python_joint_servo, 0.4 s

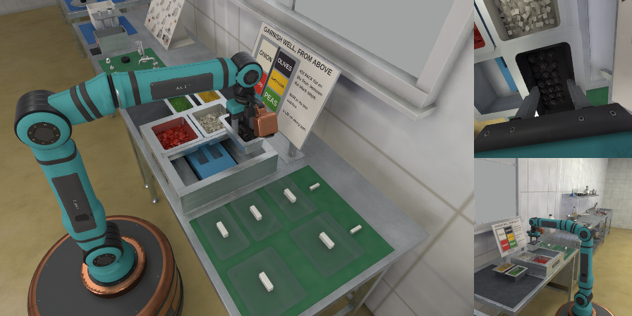R joints -10 -1 95 0 87 82, 635 99 171, -1 0 -100, 95 30 -1, 55. Base. Camera 430 -716 887, 15 68 -72, 98 -22 0
arm.servo_j([-0.170, -0.024, 1.650, 0.002, 1.518, 1.435])
arm.gripper.move(0.055)
base.move(0.000, 0.000, 0.000)

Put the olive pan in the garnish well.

arm.servo_j([-0.167, -0.021, 1.660, -0.002, 1.502, 1.434])
arm.gripper.move(0.058)
